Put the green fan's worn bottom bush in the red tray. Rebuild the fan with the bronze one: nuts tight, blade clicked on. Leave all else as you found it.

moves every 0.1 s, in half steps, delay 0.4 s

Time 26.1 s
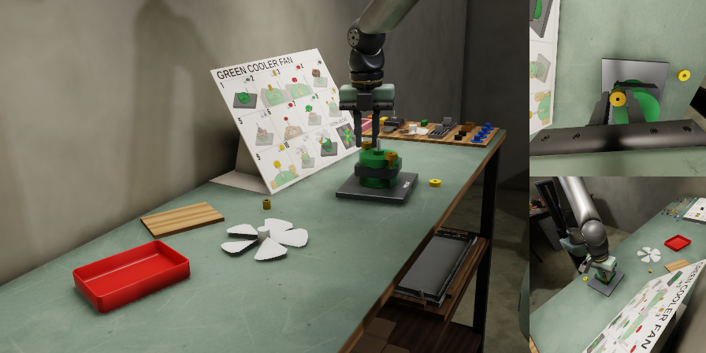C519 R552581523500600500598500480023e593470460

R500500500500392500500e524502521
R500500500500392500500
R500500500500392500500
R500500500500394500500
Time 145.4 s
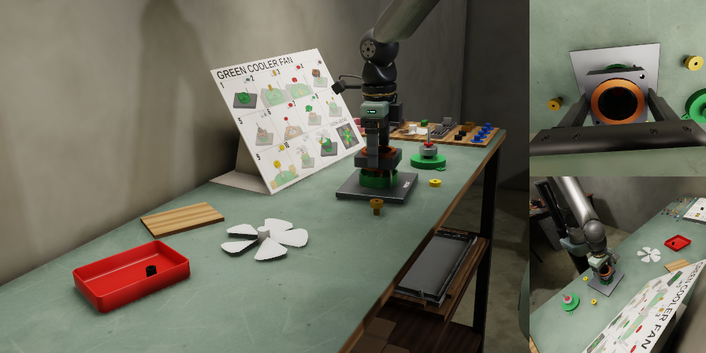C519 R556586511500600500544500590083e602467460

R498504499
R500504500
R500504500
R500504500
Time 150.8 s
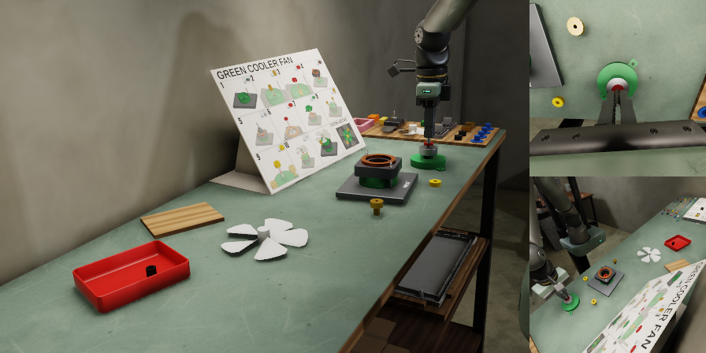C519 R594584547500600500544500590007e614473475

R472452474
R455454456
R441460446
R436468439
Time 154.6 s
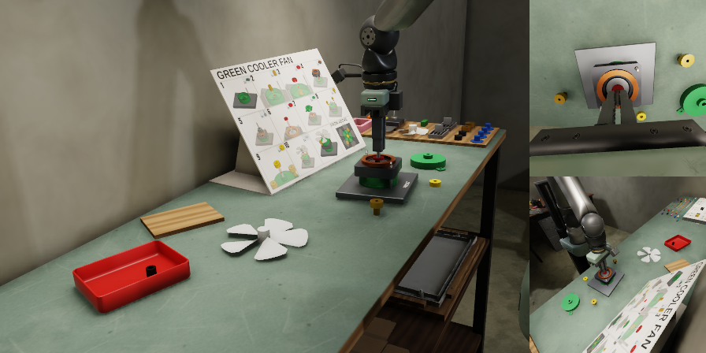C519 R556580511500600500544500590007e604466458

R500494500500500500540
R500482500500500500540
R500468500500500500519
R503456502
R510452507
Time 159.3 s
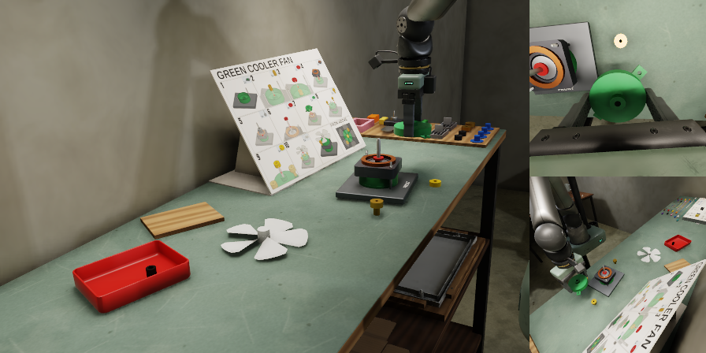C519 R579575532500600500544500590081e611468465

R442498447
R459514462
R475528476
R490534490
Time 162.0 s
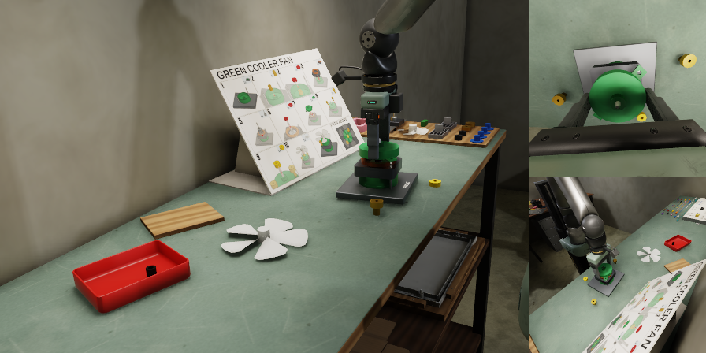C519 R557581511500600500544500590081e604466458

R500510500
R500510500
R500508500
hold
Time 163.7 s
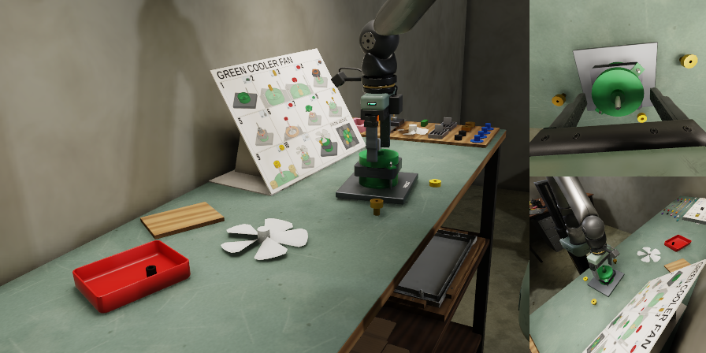C519 R556580511500600500544500590098e604466458

R483490430500464500500
R478510416500462500500
R478528413500464500500
R478544416500466500500
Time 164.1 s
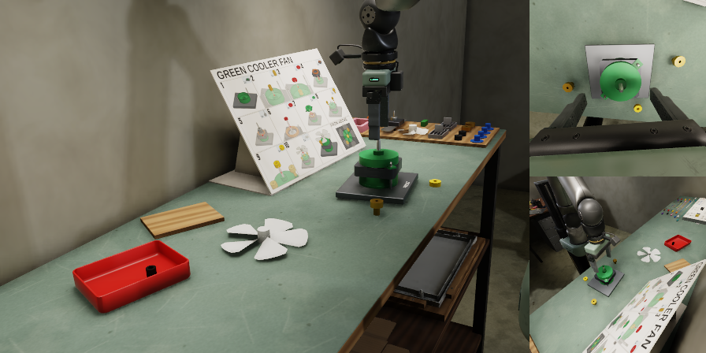C519 R556569509500600500535500594098e607463451

R482558427500468500500
R486568445498470499500
R491564466497474500500
R496550482499482502500
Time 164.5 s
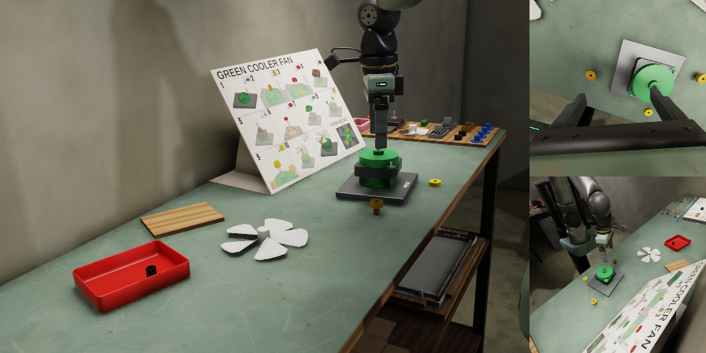C519 R552570491500600500508500600098e609460443

R500532493500488500500
hold
hold
hold
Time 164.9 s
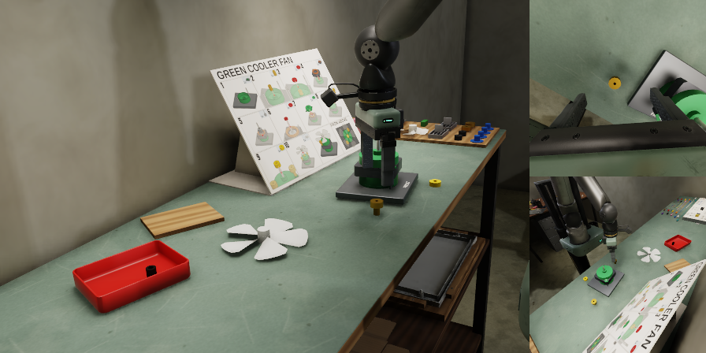C519 R548584479500600500485500599098e604462446

hold
R500508500500500500460
R500514500502500501460
R499516502500500500460
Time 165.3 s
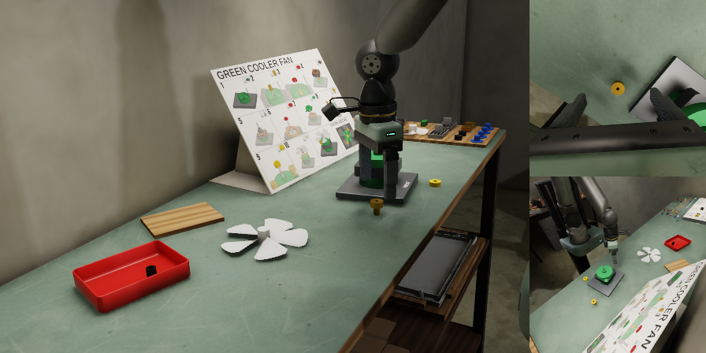C519 R548588478500600500480500598098e602463448

R500516500
R500518500500500500460
R500516500500500500475
R500516500
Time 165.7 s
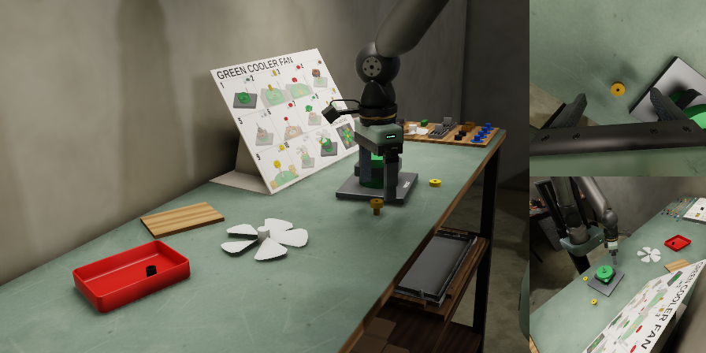C519 R548590478500600500480500598098e601463449

R500516500
R500516500
R500514500
hold
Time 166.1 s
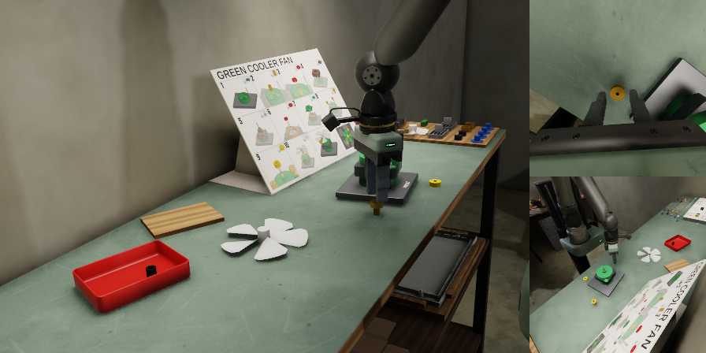C519 R548593478500600500480500598033e599465452

R500502500
hold
hold
R500500500502500501467
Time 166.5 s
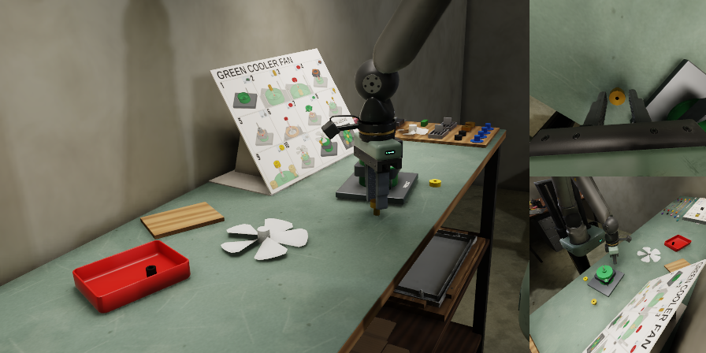C519 R548597478500600500480500598033e597466454

hold
hold
hold
R500494500500494500500
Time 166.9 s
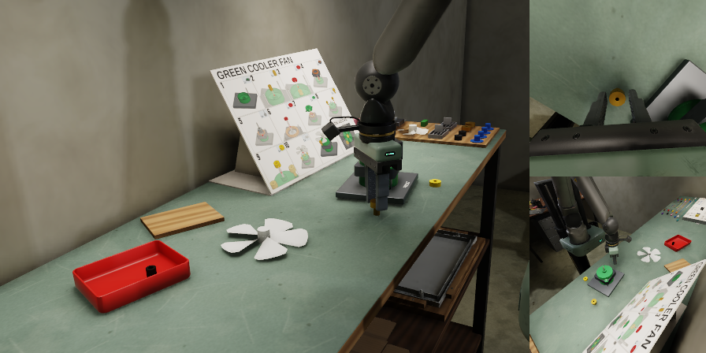C519 R548597478500600500480500598033e597466454

R500484503500484500500
R506472512500472500500
R515460524498458499500
R523450540498448499500
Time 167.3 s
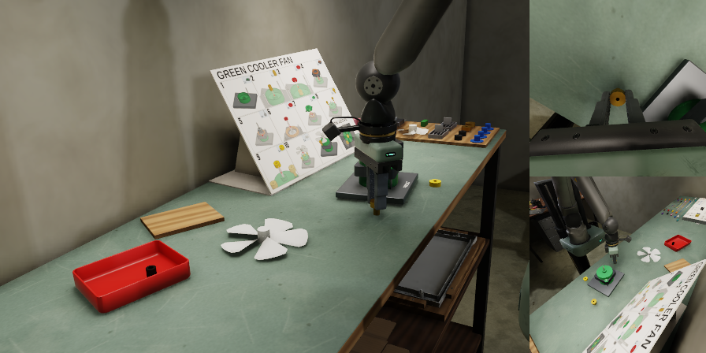C519 R548597478500600500479500598022e597466454

R529444552500444500500
R531444558500444500500
R531448558500444500500
R529458552500444500500
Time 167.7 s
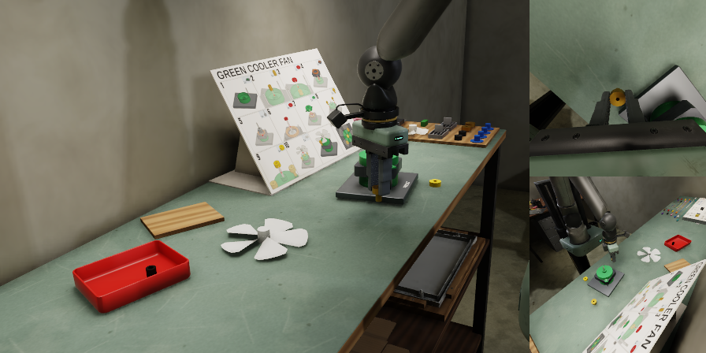C519 R550590482500600500455500589022e602464452

R523472542500446500500
R516490529500454500500
R508508516500464500500
R504512505500478500500
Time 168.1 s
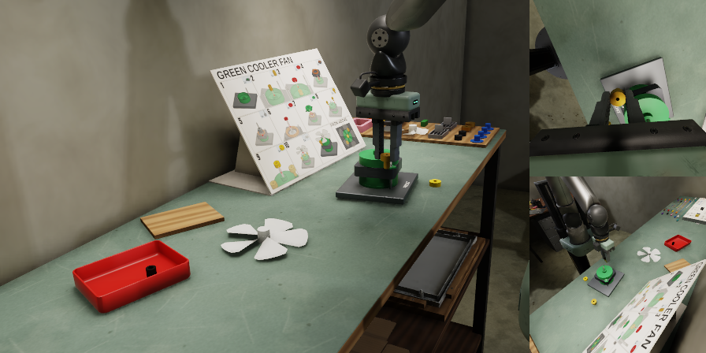C519 R557578494500600500422500562022e610462450

R502506501500490500500e504502511
Re505500506
hold
hold
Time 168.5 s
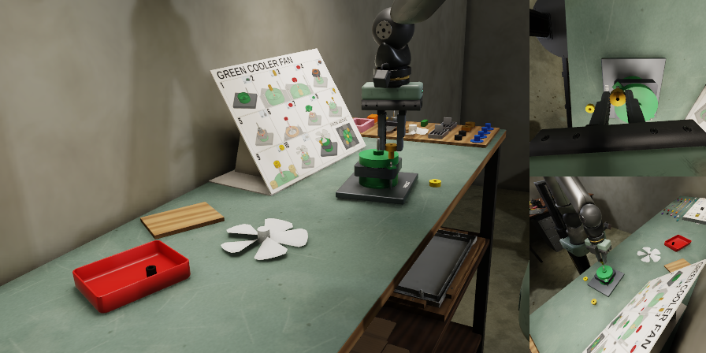C519 R560577500500600500406500535022e613462452

R500502500
hold
R500504500
R500506500
R500508500
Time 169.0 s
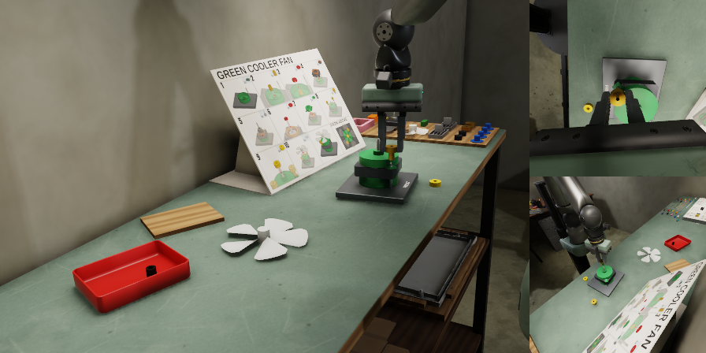C519 R560577500500600500405500532022e613462453

R500508500
R500508500
R500508500
hold
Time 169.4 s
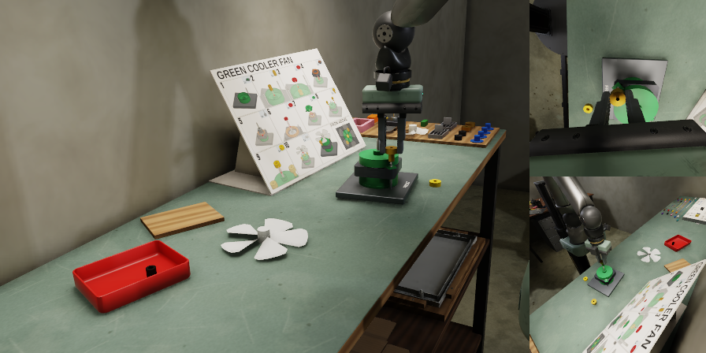C519 R560578500500600500405500532022e613462454

R500502500
hold
hold
R500500500500544500500
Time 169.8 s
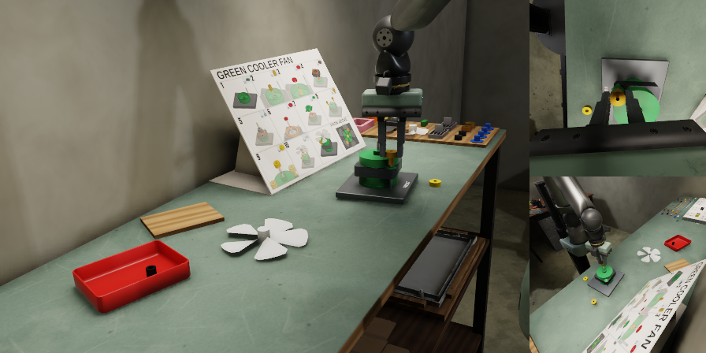C519 R560580500500600500405500532022e613463455

R500502500500590500500
R500502500500604500500
R500502500500604500500
R500502500500604500500
R500502500500604500500
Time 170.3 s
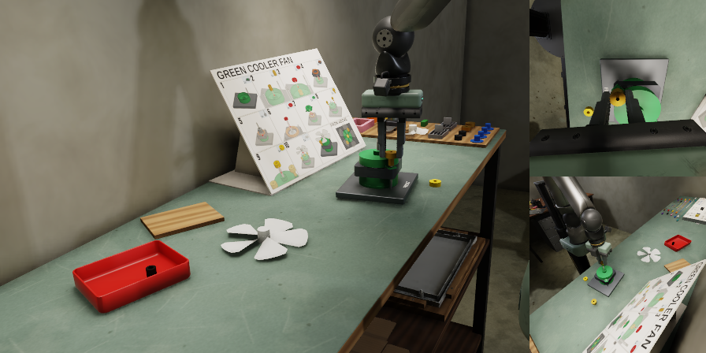C519 R560580500500600500411500545022e612463455

R500502500500604500500
R500502500500604500500
R500502500500604500500
R500502500500606500500
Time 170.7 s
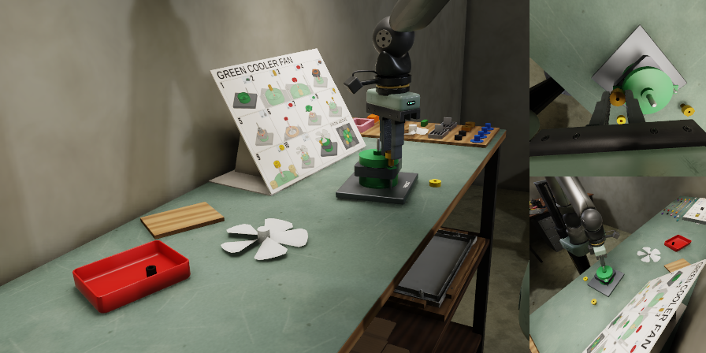C519 R560580500500600500470500595022e609462452

R500502500500604500500
R500502500500604500500
R500502500500604500500
R500502500500606500500
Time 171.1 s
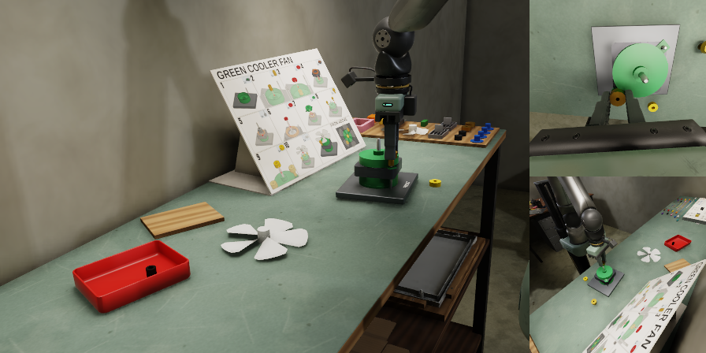C519 R560580500500600500547500588022e607462450

R500502500500606500500
R500502500500604500500
R500502500500604500500
R500502500500604500500e497502498
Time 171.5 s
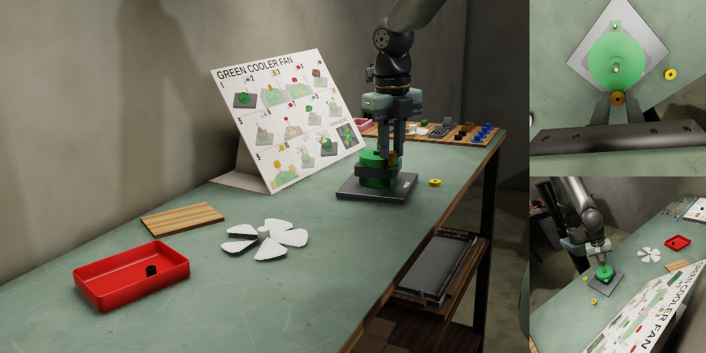C519 R560580500500600500596500528022e605462448

R500502500500604500500
R500502500500604500500
R500502500500604500500
R500502500500604500500
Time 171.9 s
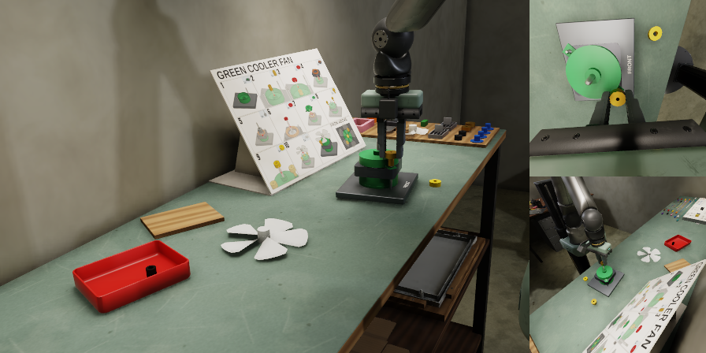C519 R560580500500600500587500450022e603462446

R500502500500604500500
R500502500500598500500
R500502500500562500500
hold
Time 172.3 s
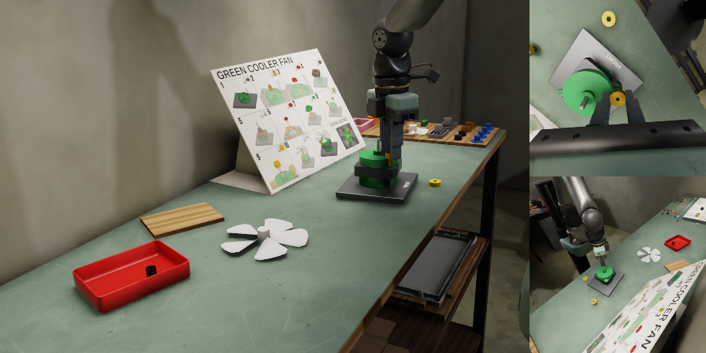C519 R560580500500600500525500403022e601462445

hold
hold
R500502500500454500511
R500502500500408500500
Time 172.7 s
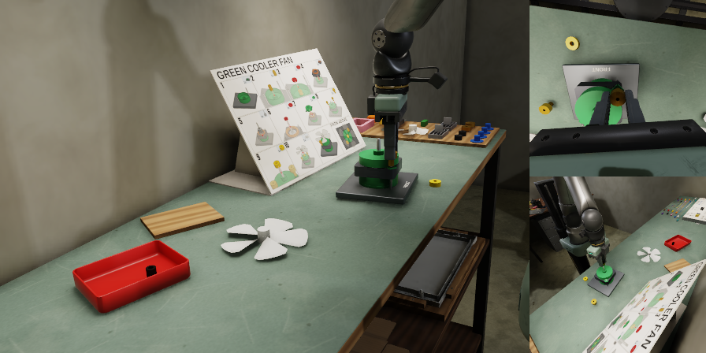C519 R560580500500600500460500408022e599462444

R500500500500392500500
R500498500500392500500
R500500500500392500500
R500500500500392500500
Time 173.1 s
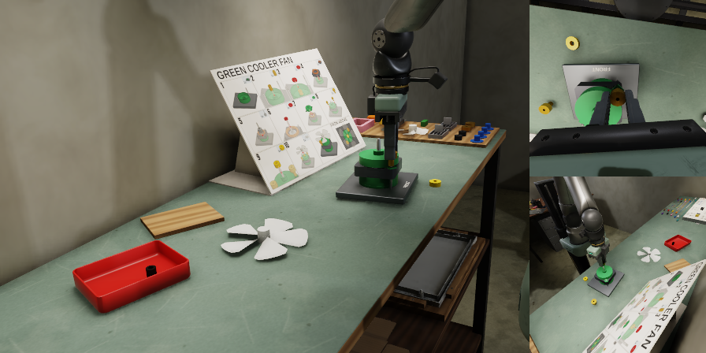C519 R560580500500600500472500404031e600462444

R500500500499394502500
R500500500499394502500
R502500501500392500500
R500500500501392498500
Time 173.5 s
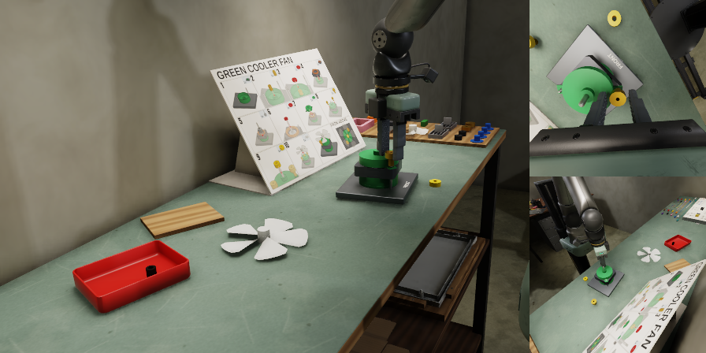C519 R560580500500600500551500414033e602462446

R500500500500392500500
R500500500500394500500e514500515
R500500500500394500500
R500500500500392500500
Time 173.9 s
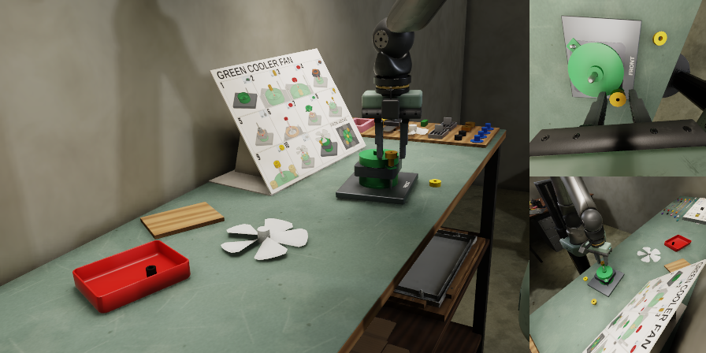C519 R560580500500600500598500479033e604462447

R500500500500392500500
R502500501500394500500
R500500500500394500500
R500500500500392500500
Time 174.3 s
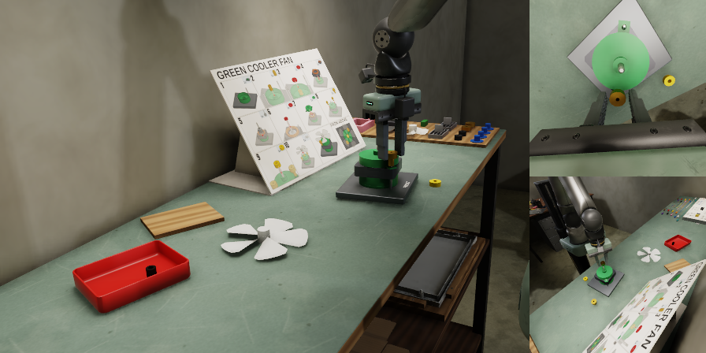C519 R560580500500600500582500557033e606462450

R500500500500392500500
R500500500500392500500
R500500500500392500500
R500502500500394500500
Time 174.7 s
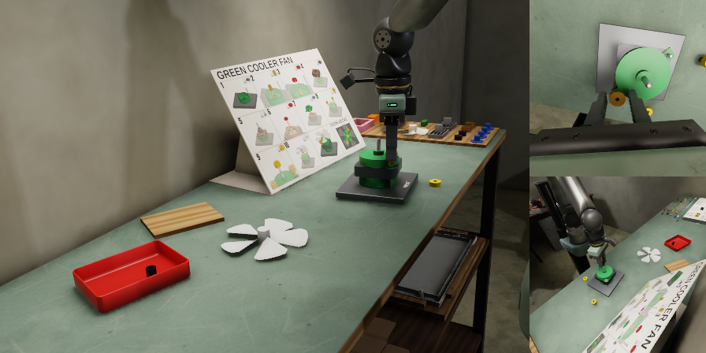C519 R560580500500600500514500599033e608462451

R499502502500394500500
R500500500500392500500
R500498500502392501500
R500500500502392501500
